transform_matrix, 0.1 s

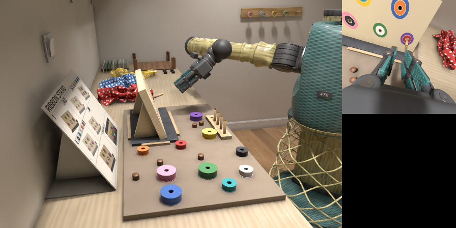R 590 -483 936, 59 -50 -64, -64 -77 0, 22. Base. Camera 1474 234 1262, -70 -61 -37, -65 76 -2
matrix: 0.490 -0.642 0.590 0.590 -0.408 -0.767 -0.495 -0.483 0.770 0.002 -0.638 0.936; gripper: 0.022
base: 0.000 0.000 0.000

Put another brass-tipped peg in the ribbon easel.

matrix: 0.581 -0.641 0.501 0.578 -0.487 -0.767 -0.418 -0.454 0.653 -0.001 -0.758 0.941
